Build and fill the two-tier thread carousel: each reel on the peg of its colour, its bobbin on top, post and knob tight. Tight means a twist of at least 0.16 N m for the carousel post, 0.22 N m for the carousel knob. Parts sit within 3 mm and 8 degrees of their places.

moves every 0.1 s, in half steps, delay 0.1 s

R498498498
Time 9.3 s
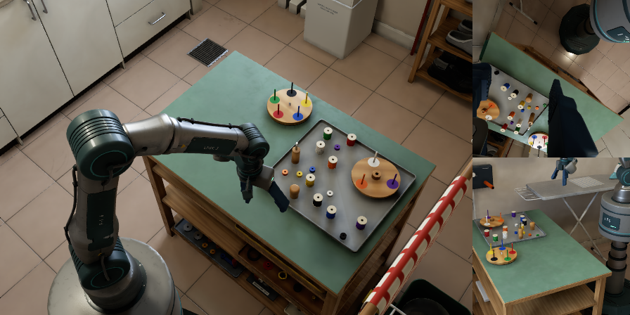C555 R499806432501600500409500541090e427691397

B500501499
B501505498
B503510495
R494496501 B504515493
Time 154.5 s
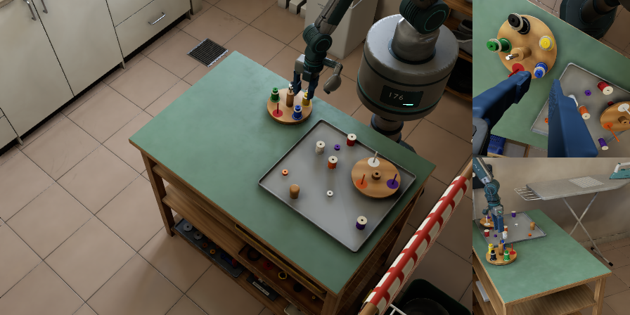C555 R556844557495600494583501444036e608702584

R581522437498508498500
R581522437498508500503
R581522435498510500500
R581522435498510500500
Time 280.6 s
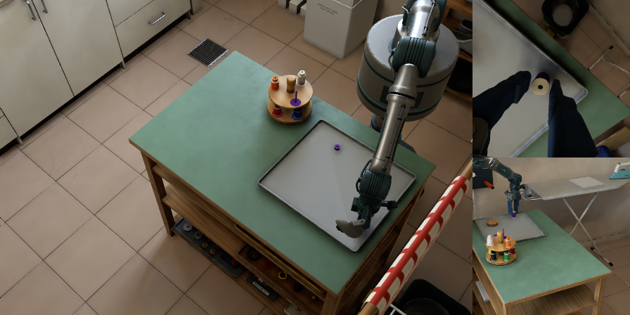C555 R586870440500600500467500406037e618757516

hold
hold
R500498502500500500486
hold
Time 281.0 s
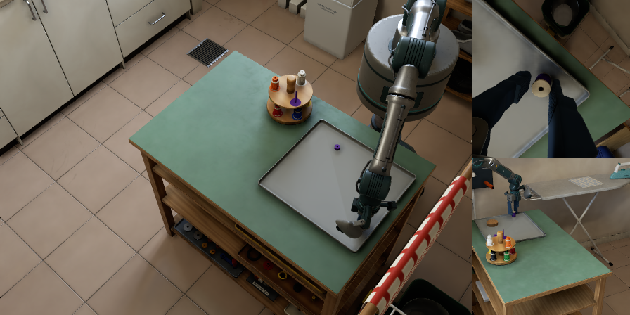C555 R586871441500600500467500406037e618757516

hold
R502496502
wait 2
R500498502498500500490
hold
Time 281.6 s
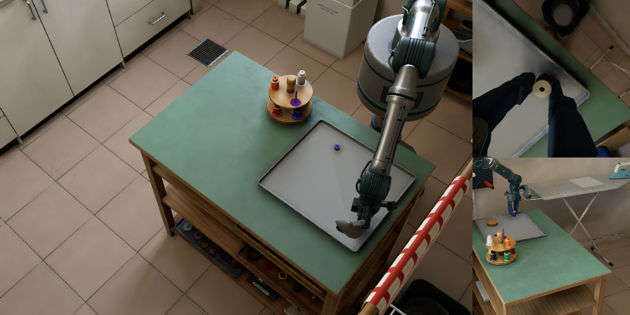C555 R586871441500600500467500406030e618757516

R500496502500500500500
hold
hold
hold
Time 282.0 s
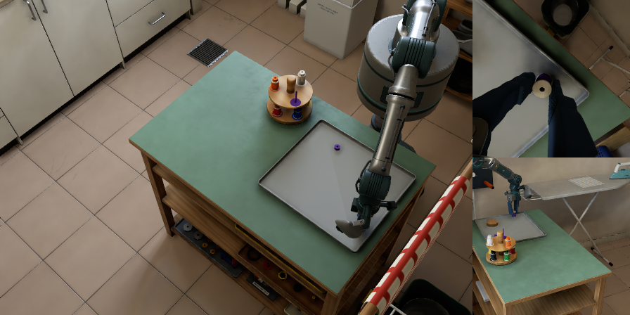C555 R586871441500600500467500406029e618757516

R500480510
R496460521500502500500
R484448544500506500500
R475448570500508500500
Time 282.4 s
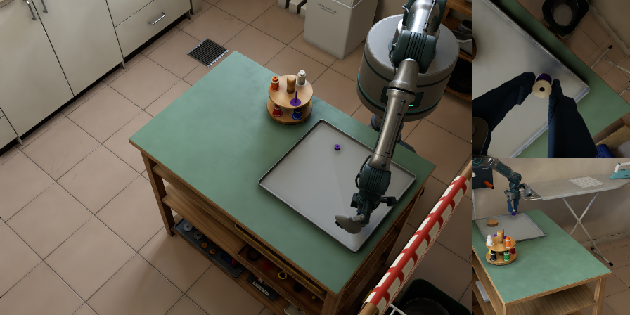C555 R585866444500600500466499406029e618753518

R469452588500508500500
R464458595502508500500
R465462597502508500500
R465462597502508500500
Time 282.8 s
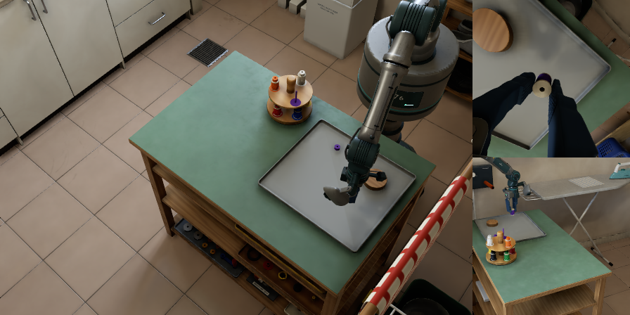C555 R578857462500600499460499408029e615737528

R465462599502508500500
R465462599502508500500
R465462597502506502500
R465462597502506502500
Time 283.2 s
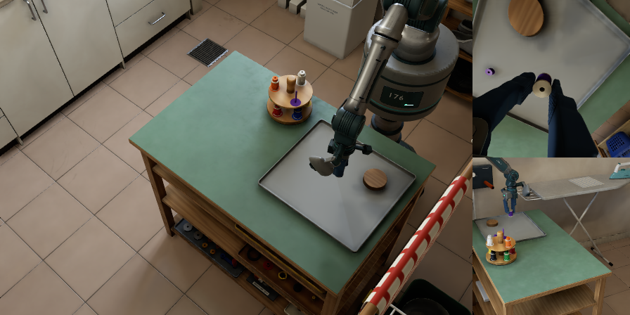C555 R570849483500600499455499411029e611724541

R465462597502508500500
R465462599502508500500
R465462599502508500500
R467462597502508500500
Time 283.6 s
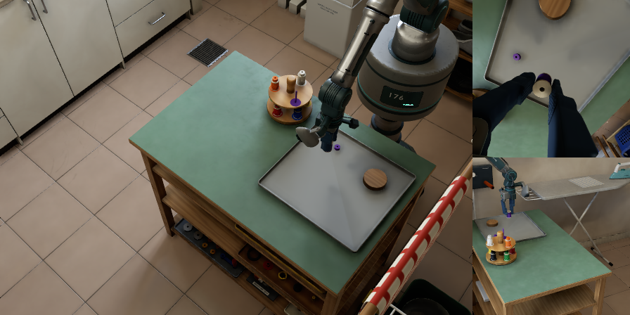C555 R562842504500600499450499413029e610714554

R467462597502508500500
R465462597502506502500
R465462597502506502500
R465462597502508500500
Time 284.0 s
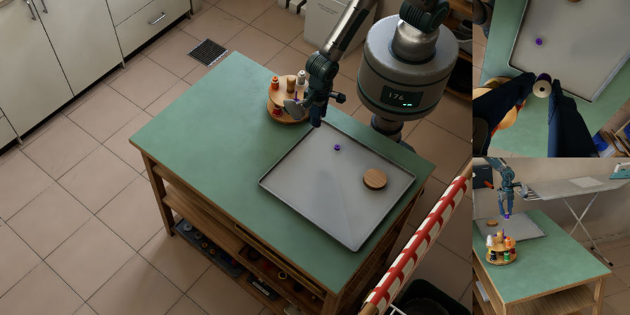C555 R554834524500600499445499416029e609707567

R465462597502508500500
R465462597502508500500
R468466594502508502500
R468474586502508502500
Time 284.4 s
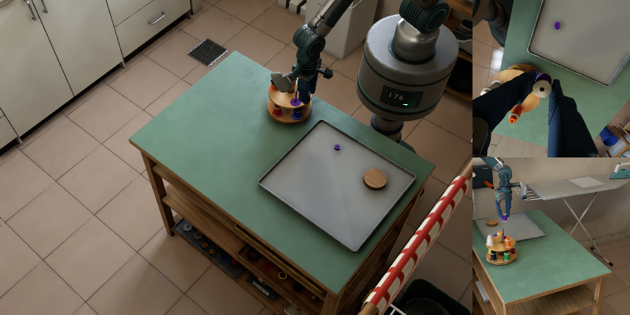C555 R546827545500600499440499420029e610702579

R475492570502506500500
R482510551502504500500
R491518528502504502500
R498518511
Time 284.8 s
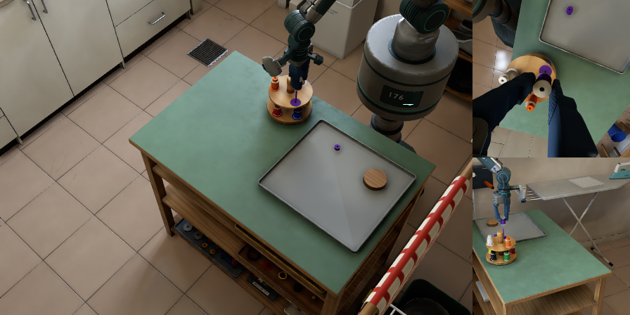C555 R541827558500600500437500422029e609701586

R503510504
R502504502
hold
hold
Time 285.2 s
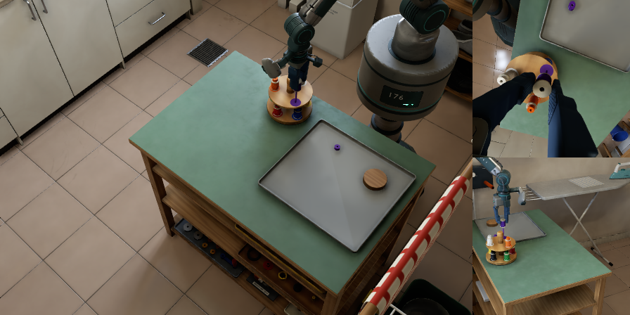C555 R541829559500600500436500423029e607702586

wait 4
R502500502
R502506502
R502512502
R502514502
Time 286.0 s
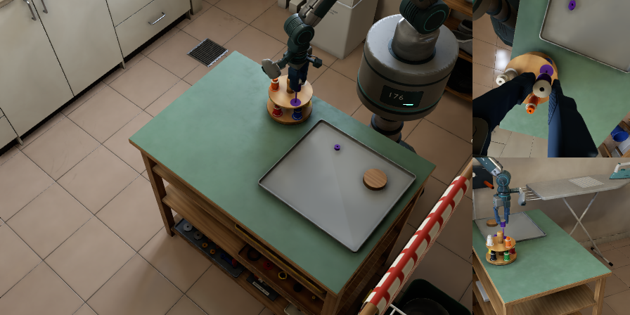C555 R541830559500600500436500423029e607702586

R502514502
R502518502
R502530502
R502542502498500500500
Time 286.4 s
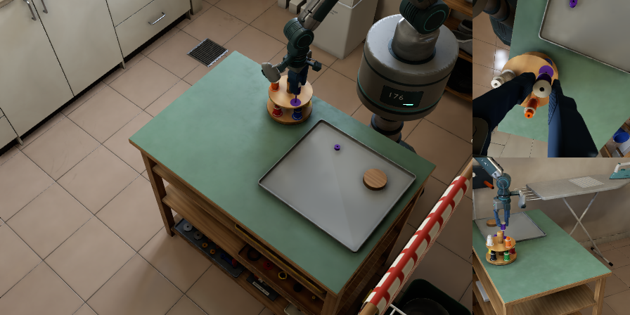C555 R541835559500600500436500423029e604704585

R502546502
R502544502
R504532501
R502520502
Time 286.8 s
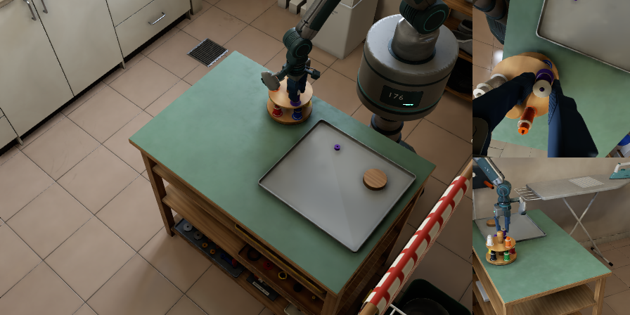C555 R541845559500600500436500423029e599708583

R502510502
R502506502
hold
hold
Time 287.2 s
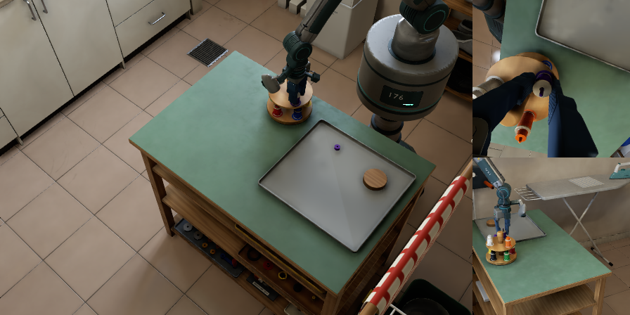C555 R541847559500600500436499423029e597709582

R502500502500500500510
R502500502500500500507
hold
hold
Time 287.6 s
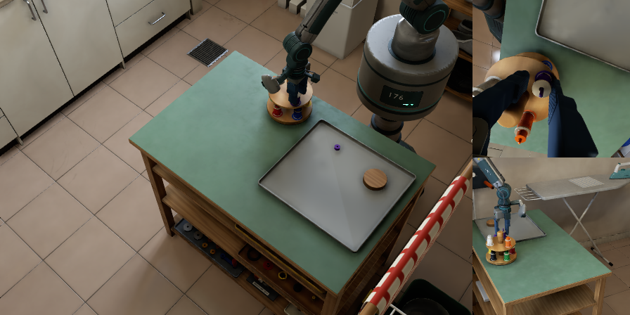C555 R541848559500600500436500423039e597710582

hold
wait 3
R502494500
R502490498
R502476500
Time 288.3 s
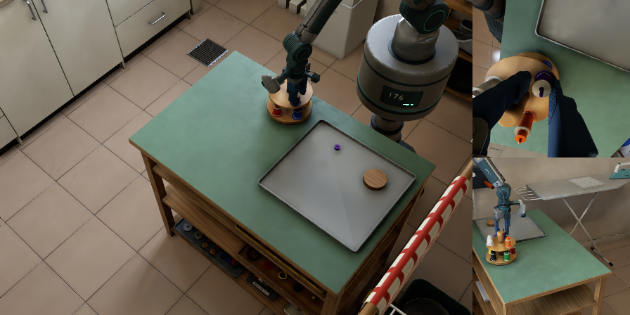C555 R541847559500600500436500423036e597709582

R502462500
R507454496
R514458489
R531476473
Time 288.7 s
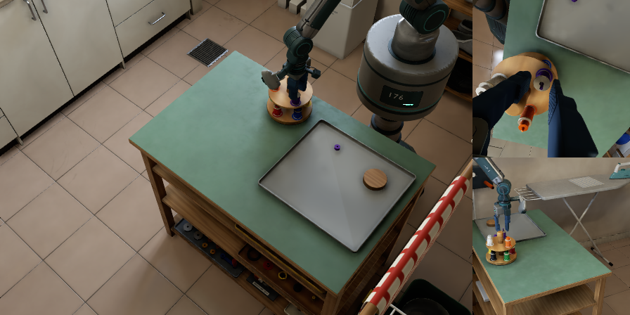C555 R541841558500600500436499423036e601706583

R547498458500500500503
R560518445
R567530437
R570536435
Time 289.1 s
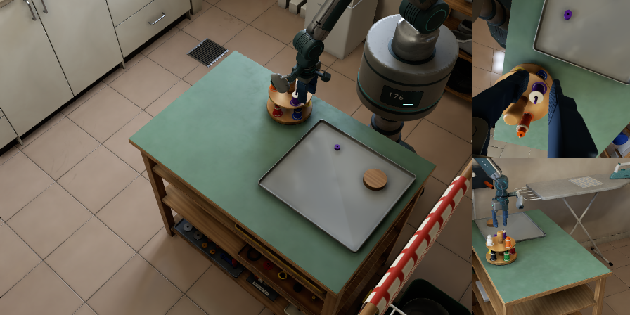C555 R550840549499600500436499423039e606704579

R571536437
R569536437
R567536437
R565538440500500498503
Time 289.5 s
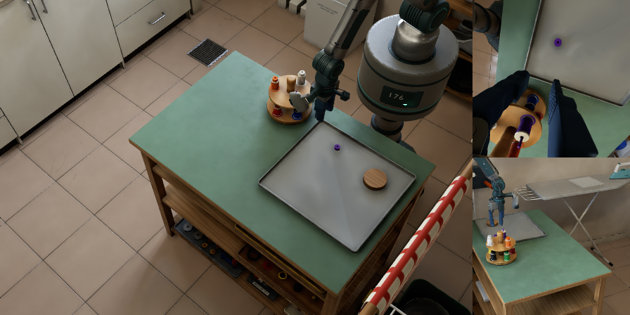C555 R564848535499600500436500423039e608707569

R559542447500500498503
R543544463498500500503
R528540478
R514530489
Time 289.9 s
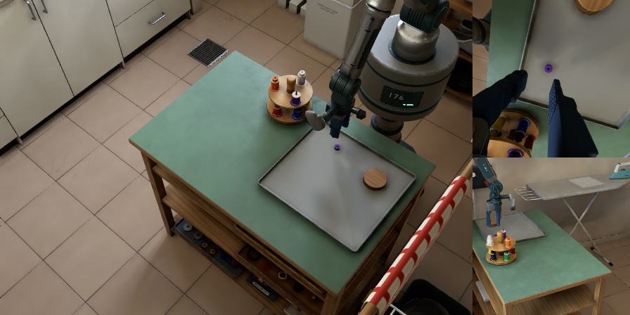C555 R576857524499600500436500423042e610711559

R505520497
R502510500
hold
R502498502
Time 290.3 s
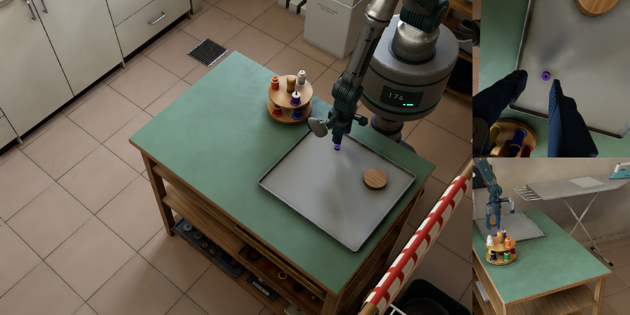C555 R577863522500600500436500423042e608714555

hold
hold
hold
R502516502500500500494
R502536502500500500487
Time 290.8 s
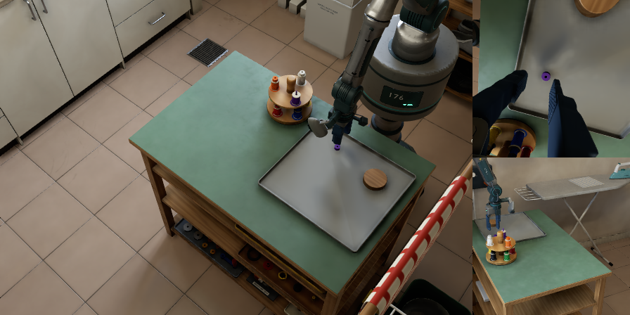C555 R577863522500600500436499423042e608715555

R503548504
R503548504500500500485
R503536504
R502522502
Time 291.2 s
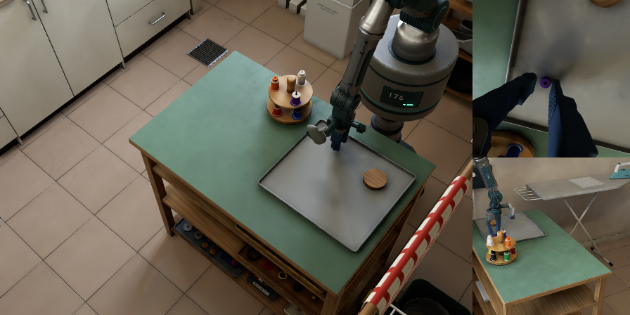C555 R577874523500600500436500423027e603721550

R502512502
R505508503
hold
hold
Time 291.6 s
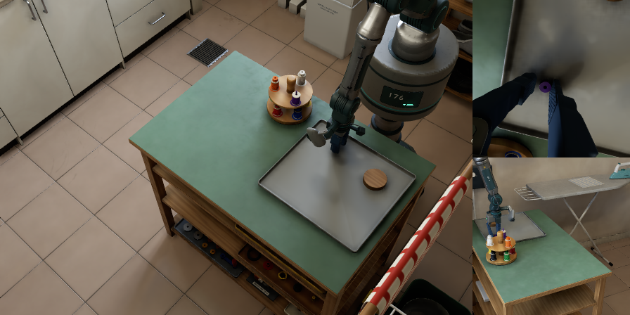C555 R578877523500600500436500423027e602724549

hold
R502498502500500500487
hold
hold
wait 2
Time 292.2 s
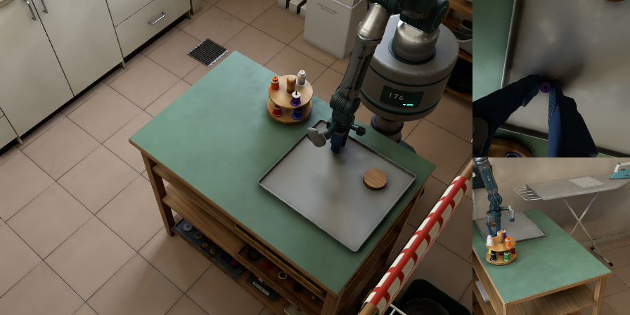C555 R578877523500600500436500423019e602724549

hold
R500498500500500500494
hold
R502498502
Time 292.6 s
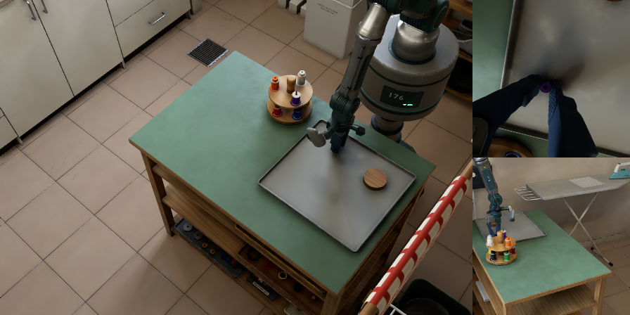C555 R578877523500600500436500423018e602724549

hold
hold
hold
R499480504
R494462509
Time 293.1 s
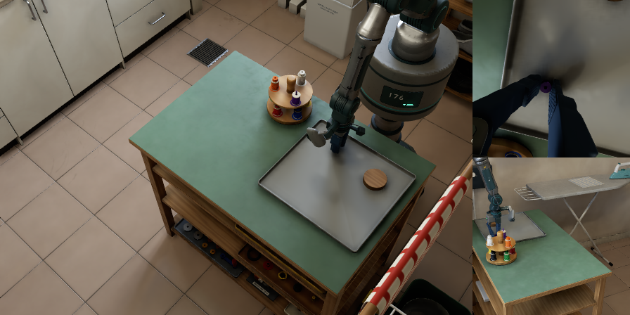C555 R578877523500600500436500423018e602724549

R480442524
R467430537
R455426548
R450430553
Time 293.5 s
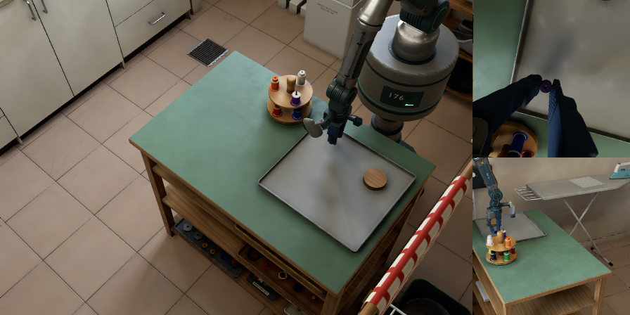C555 R573866527500600500436500423018e604716557

R446432556
R446432558
R446432558
R446432558
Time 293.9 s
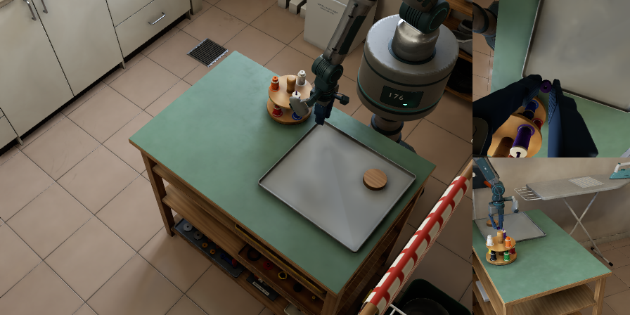C555 R562851539500600499436500423018e605708570

R446432558
R448434555
R453442550
R458456545
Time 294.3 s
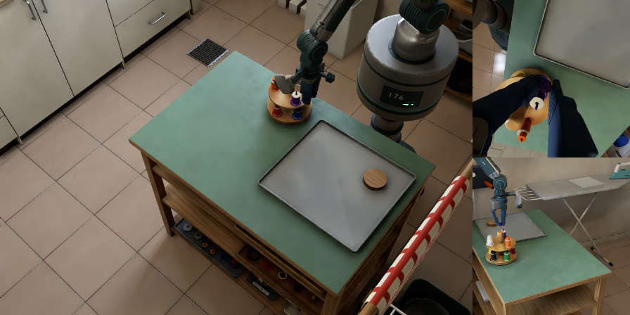C555 R550837551500600500436500423018e607703581

R467478537
R477498527
R491510514
R499514506
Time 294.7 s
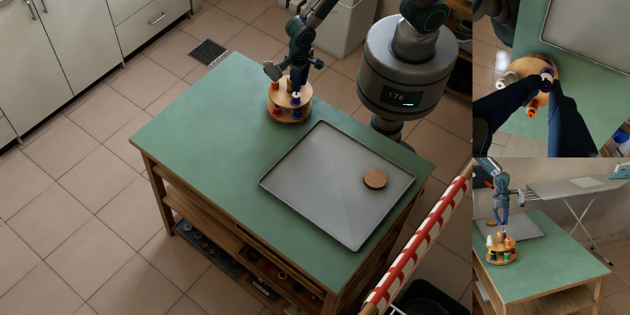C555 R542832559500600500436500423018e606703585

R502510502
R502504502
hold
R502498502498500500500
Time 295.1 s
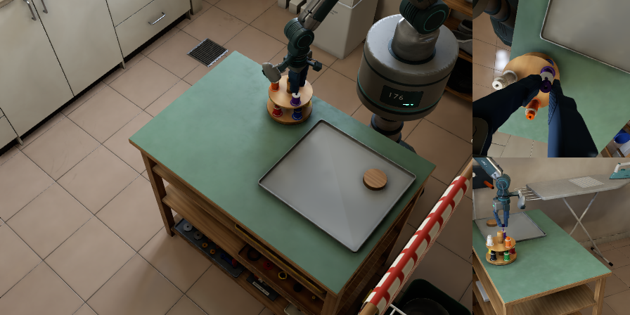C555 R542835560500600500436500423018e604704585

hold
hold
R504500501
R504506501
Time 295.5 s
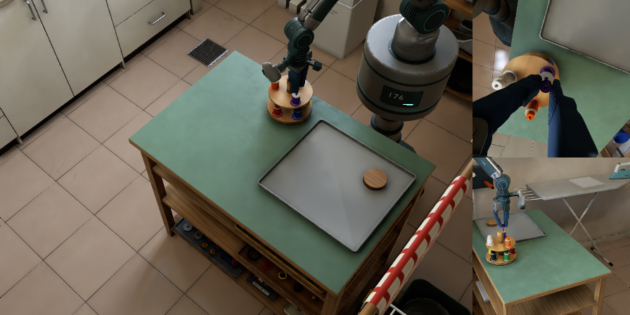C555 R541835560500600500436500423018e604704585

R502510502
R502514502
R502516502
R502518502
